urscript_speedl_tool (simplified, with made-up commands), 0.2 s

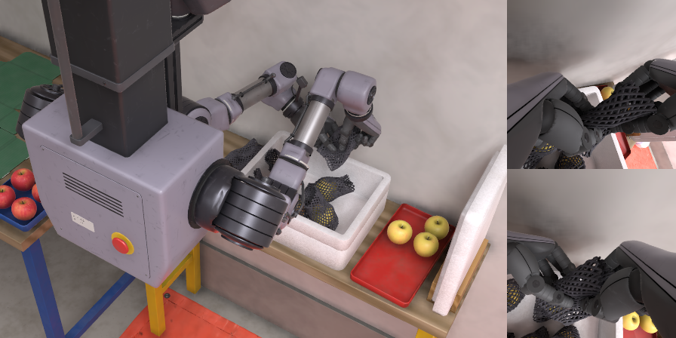R 266 1156 1318, -32 94 -8, 73 30 61, 3, tips 15 38 125, 21 56 125, 5 55 125, -11 40 65, -27 38 58. L 244 1179 1330, 35 25 -90, -77 -48 -43, 1, tips 15 -40 123, 21 -57 125, 5 -55 124, -11 -40 60, -27 -38 55. Base. Camera 1376, 2 69 73, 100 -3 0

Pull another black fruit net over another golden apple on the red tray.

right: speedl(in_tool([0.000, 0.000, 0.000, 0.00, 0.00, 0.00]), a=5)
right: rq_move(252)
right: set_thumb([-0.001, -0.011, 0.003])
right: set_index([0.000, 0.007, 0.002])
right: set_middle([0.000, 0.006, 0.001])
right: set_ring([0.000, 0.000, 0.000])
right: set_little([0.000, 0.000, 0.000])
left: speedl(in_tool([0.000, 0.000, 0.000, 0.00, 0.00, 0.00]), a=5)
left: rq_move(255)
left: set_thumb([-0.001, 0.019, 0.005])
left: set_index([0.000, -0.007, 0.004])
left: set_middle([0.000, -0.007, 0.007])
left: set_ring([0.000, -0.006, -0.002])
left: set_little([0.000, 0.000, -0.006])
set_base([0.000, 0.000, 0.00])
